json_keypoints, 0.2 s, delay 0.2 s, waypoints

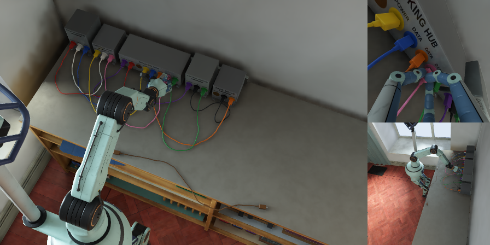R 719 -1 875, 84 -4 -54, 22 -88 42, 4, tips 0 -14 145, 0 0 137, -13 9 146. Base. Camera -199 -447 2512, 40 15 -90, 36 -93 0
{"arm": {"points": [618.2, 3.7, 938.8, 716.7, 9.8, 869.5, 722.2, -11.7, 879.6], "thumb": [0.0, -14.0, 145.0], "index": [0.0, -0.3, 136.7], "middle": [-13.4, 9.3, 145.7]}, "base": [0.0, 0.0, 0.000]}

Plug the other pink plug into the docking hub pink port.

{"arm": {"points": [634.1, 2.5, 937.8, 730.8, 15.9, 865.2, 739.9, -19.0, 881.7], "thumb": [0.0, 11.8, 128.2], "index": [-16.4, -9.9, 123.3], "middle": [19.9, -11.1, 117.8]}, "base": [0.2, 0.6, 0.000]}
